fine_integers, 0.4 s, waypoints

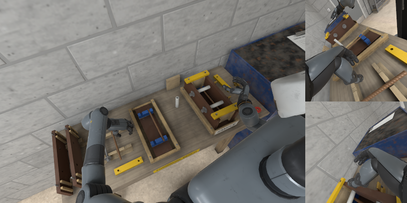R 423 -435 193, 98 3 -21, 3 -100 -1, 61, tips 17 8 124, 27 85 125, 6 86 124, -13 40 66. L 554 183 80, 0 -1 -100, 23 97 -1, 42, tips 17 -17 124, 26 -76 124, 6 -76 125, -15 -76 121. Base. Camera 99 185 931, 52 -23 -82, -53 -84 -10
42278,-43548,19330,-24230,-276,-19636,6113,1689,772,12387,2704,8509,12506,560,8560,12443,-1308,3992,6646,55397,18254,7954,3664,31158,-102,4222,1682,-1733,12356,2618,-7580,12445,560,-7630,12476,-1520,-7612,12073,0,0,0

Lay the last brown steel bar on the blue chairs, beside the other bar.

42280,-43546,19329,-24231,-271,-19638,6115,1699,727,12384,2663,8528,12505,560,8563,12439,-1312,3992,6656,56941,25102,5759,3396,31268,-39,4265,1683,-1745,12357,2595,-7588,12442,560,-7587,12469,-1546,-7588,12063,-2,-1,4
